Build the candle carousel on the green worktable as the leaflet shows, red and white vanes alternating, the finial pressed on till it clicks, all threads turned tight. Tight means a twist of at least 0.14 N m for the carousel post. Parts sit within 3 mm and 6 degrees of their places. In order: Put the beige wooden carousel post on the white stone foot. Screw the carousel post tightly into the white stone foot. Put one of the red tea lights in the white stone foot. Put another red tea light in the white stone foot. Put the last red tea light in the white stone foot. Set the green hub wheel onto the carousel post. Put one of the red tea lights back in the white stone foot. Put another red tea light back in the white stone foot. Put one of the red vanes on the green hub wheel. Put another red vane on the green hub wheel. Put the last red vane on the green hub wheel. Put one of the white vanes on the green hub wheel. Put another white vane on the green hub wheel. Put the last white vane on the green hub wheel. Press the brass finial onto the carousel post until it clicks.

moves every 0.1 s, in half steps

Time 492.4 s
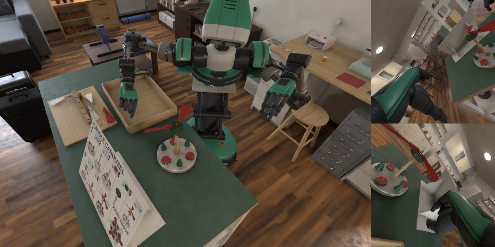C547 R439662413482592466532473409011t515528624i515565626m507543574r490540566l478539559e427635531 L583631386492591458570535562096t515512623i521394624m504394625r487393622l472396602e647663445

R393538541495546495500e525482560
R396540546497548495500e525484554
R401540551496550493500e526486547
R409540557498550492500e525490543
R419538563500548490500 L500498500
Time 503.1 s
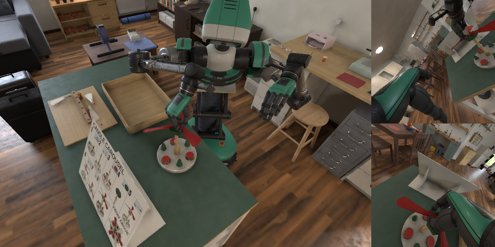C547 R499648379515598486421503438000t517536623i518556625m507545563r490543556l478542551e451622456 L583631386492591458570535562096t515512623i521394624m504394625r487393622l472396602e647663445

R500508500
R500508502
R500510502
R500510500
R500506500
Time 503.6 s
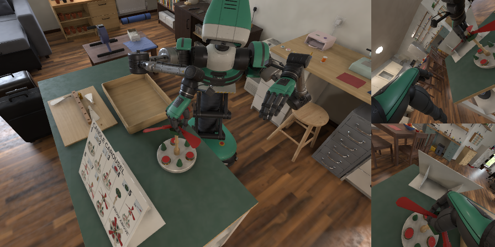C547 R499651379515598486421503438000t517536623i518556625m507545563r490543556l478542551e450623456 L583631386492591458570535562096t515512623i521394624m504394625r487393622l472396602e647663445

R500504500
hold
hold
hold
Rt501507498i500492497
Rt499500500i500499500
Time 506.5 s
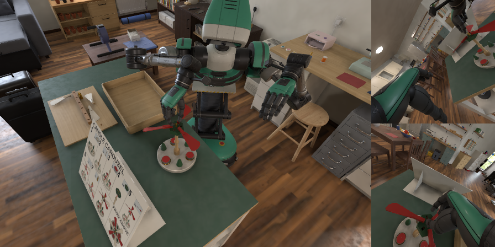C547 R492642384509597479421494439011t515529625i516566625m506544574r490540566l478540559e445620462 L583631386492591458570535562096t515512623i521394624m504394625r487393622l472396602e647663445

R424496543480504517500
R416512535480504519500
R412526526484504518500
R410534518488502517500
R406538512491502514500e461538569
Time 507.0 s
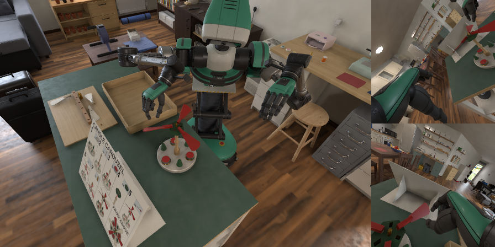C547 R468645392492593463422471445011t515529625i516566625m506544574r490540566l478540559e431629479 L583631386491591458570535562096t515512623i521394624m504394625r487393622l472396602e647663445

R403538509497502513500e469532567
R402536513501500512500
R402536520504500509500
R402534528504502509500
R403532534504502509500
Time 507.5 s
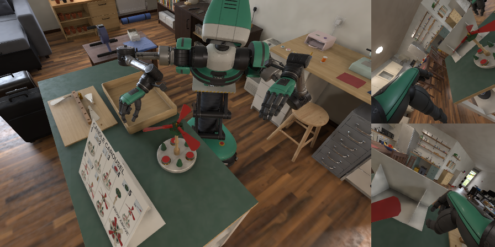C547 R441656397482592464425464445011t515529625i516566625m506544574r490540566l478540559e424639499 L583631386492591458570535562096t515512623i521394624m504394625r487393622l472396602e648663446

R407530539504502507500
R408530545506502507500
R411530550506502509500
R413530556504502507500e509530580
R416530562504502507500e513534579
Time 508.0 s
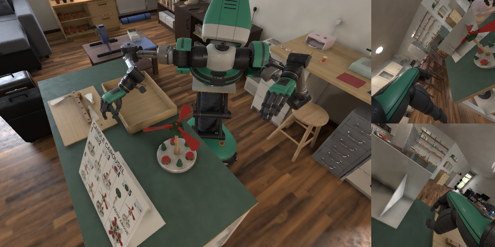C547 R416664410475592469427461445011t515529625i516566625m506544574r490540566l478540559e424646520 L583631386492591458570535562096t515512623i521394624m504394625r487393622l472396602e647663445

R421532564506502507500e518532576 Le499502496
R426532567506502507500e522524575
R430532575506502507500e527518576
R433534580506502507500e532520574
R437536581506502507500e537520567
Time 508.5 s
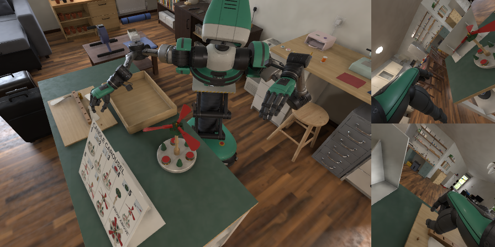C547 R396673430468591474428459444011t515529625i516566625m506544574r490540566l478540559e431653540 L583631386492590458570535562096t515512623i521394624m504394625r487393622l472396602e648662446

R439538579506502507500
R438538575508502506500
R440536574508504506500
R442538574506504507500
R449540568506502507500e531510536
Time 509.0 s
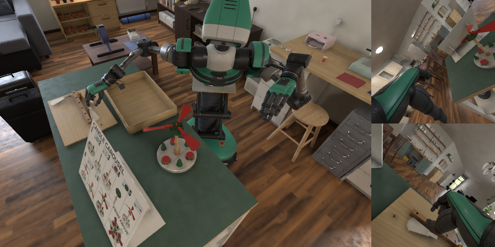C547 R379683451462590480430458443011t515529625i516566625m506544574r490540566l478540559e441655555 L583631386492591458570535562096t515512623i521394624m504394625r487393622l472396602e648663445

R454540558506504509500
R466536545506504507500
R479532534505502505500
R489524521503502503500
R493516512
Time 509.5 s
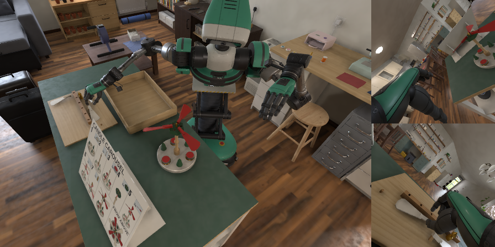C547 R371693463457589486430457442011t515529625i516566625m506544574r490540566l478540559e445657560 L583631386492591458570535562096t515512623i521394624m504394625r487393622l472396602e648663446

R497508503500500502500
hold
hold
hold
hold
R496506499
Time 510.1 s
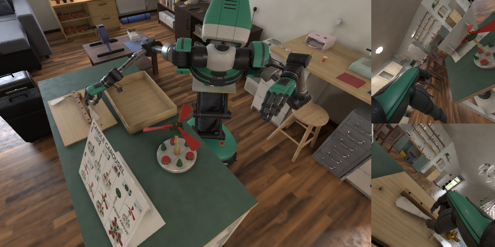C547 R370694463456589486431456442011t515529625i516566625m506544574r490540566l478540559e446657560 L583631386492591458570535562096t515512623i521394624m504394625r487393622l472396602e648663446

R493512498
R491520498500500498500
R489524498
R491520498
R493512498
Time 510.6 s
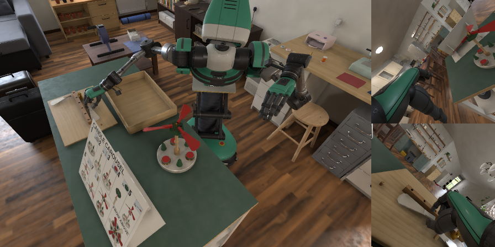C547 R368699462457589486430457442011t515529625i516566625m506544574r490540566l478540559e444659558 L583631386492591458570535562096t515512623i521394624m504394625r487393622l472396602e648663446

R496506499
hold
hold
Rt500504500i500497500
Rt500506500i500495500
Rt500506500i500495500
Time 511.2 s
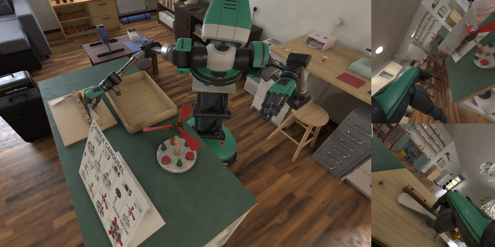C547 R367700462457589486430457442007t516532625i516563626m506544574r490540566l478540559e444659558 L583631386492591458570535562096t515512623i521394624m504394625r487393622l472396602e648663446

Rt499505500i500495500
Rt499505500i500495500
Rt500505500i501495500
Rt501504499i501496499
Rt501510496i502490496m500500498r500500498l501500499
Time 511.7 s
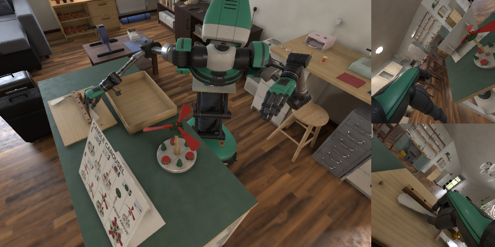C547 R367700462457589486430457442000t515537625i516559626m506544574r490540566l478540559e444659558 L583631386492591458570535562096t515512623i521394624m504394625r487393622l472396602e648663446

Rt501516493i502484493m500500497r500500497l501500497
Rt502517493i503483493m500500497r500500497
Rm500500497r500500497l501500498
Rm500500497r500500497l501501498
Rm500500497r500500497l500500498
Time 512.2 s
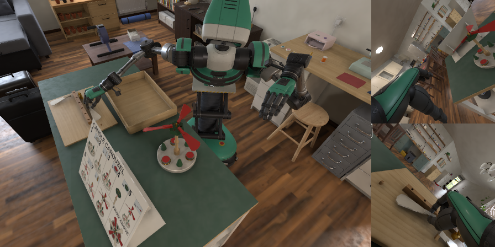C547 R367700462457589486430457443000t515538624i518558625m506544569r490540562l479540556e444659558 L583631386492591458570535562096t515512623i521394624m504394625r487393622l472396602e648663446

Rm500500497r500500497l500500498
hold
Rm500500497r500501497l500501498
hold
R500498500m500500497l500501498
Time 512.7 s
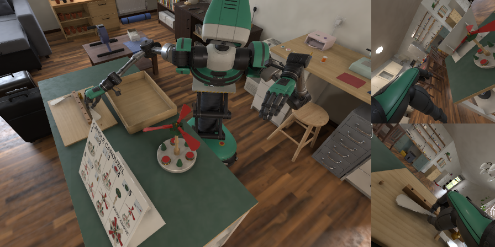C547 R367700462457589486430457443000t515538624i518558625m506544565r490541558l478541552e444659558 L583631386492591458570535562096t515512623i521394624m504394625r487393622l472396602e648663446

R500490500
R501480496m500501498r500501499l500501499
R505468486500496498500
R513456476500492498500e490482494
R524448465500488498500t503516494r499501499e490482494
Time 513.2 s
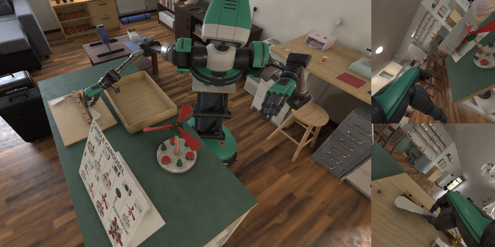C547 R368693459458589484432457441000t515538624i518558625m506545562r490542556l478542551e443656557 L583631386492591458570535562096t515512623i521394624m504394625r487393622l472396602e648663446

R539442458499486496500e487480489
R556444449501484496500e487482491
R567446445501482498500
R573450443501480498500
R572450441499480496500
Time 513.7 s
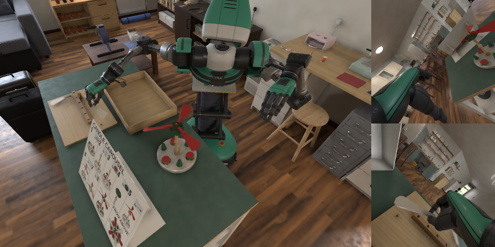C547 R384678445463590479441459430000t515538624i518557625m506545562r489543556l478542551e439651554 L583631386492591458570535562096t515512623i521394624m504394625r487393622l472396602e648663446

R569450436499480496500
R567450430500480498500e471492456
R565452429501482498500t504516494e466494446
R566452426499482496500e467494440
R569450430497480497500
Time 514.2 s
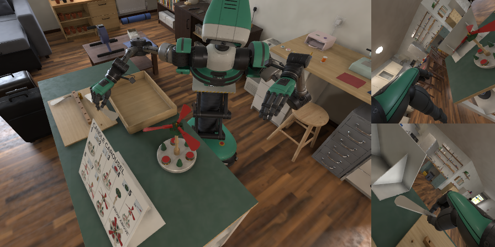C547 R403665425470591472453461421000t516538624i518557625m506545562r489543556l478542551e431648542 L583631386492590458570535562096t515512623i521394624m504394625r487393622l472396602e648662446

R572454433500480498500
R575454436500482498500
R578456438499482496500
R580458441497482497500
R586458446498484499500
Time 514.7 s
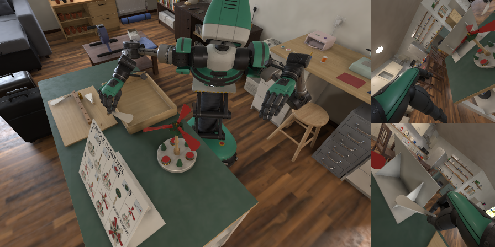C547 R424653408478592467467461414000t516538624i518557625m506545562r489543556l478542551e425644524 L583631386492591458570535562096t515512623i521394624m504394625r487393622l472396602e648663446

R589460452498484499500
R592460453497484497500
R593462459499484496500
R595464467501482498500
R600468478505482497500
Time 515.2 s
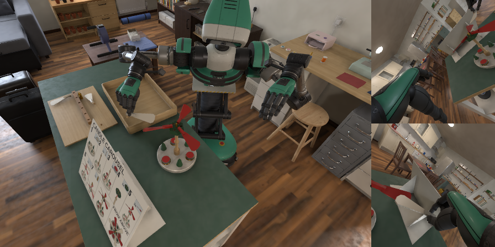C547 R449643396486592464480461410000t516538624i518557625m506545562r489543556l478542551e423640505 L583631386492591458570535562096t515512623i521394624m504394625r487393622l472396602e648663446

R602472490509484496500e510478432
R603474500514486497500e515470435 Le500498502
R602478506518484498500
R601484502522484497500t504516494i501483493
R601486492524484498500
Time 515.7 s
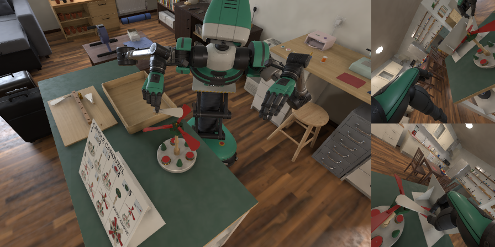C547 R478637395493597476493475403000t516538624i517557625m506545562r489543556l478542551e428633485 L583631386492591458570535562096t515512623i521394624m504394625r487393622l472396602e648662446

R596494481524484498500e546466417
R588502472522482499500e550468426
R571514470518486500500
R553526473516490500500
R532528480510492500500
